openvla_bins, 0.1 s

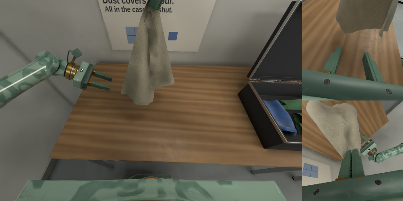R 12 -230 267, -41 54 74, -48 56 -68, 2. L -192 -78 511, 87 27 41, 2 81 -59, 45. Base. Head 0 54. Camera 547, 0 -58 -81

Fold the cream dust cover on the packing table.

128 127 128 135 120 117 0 128 128 128 128 128 128 104 128 128 128 128 128
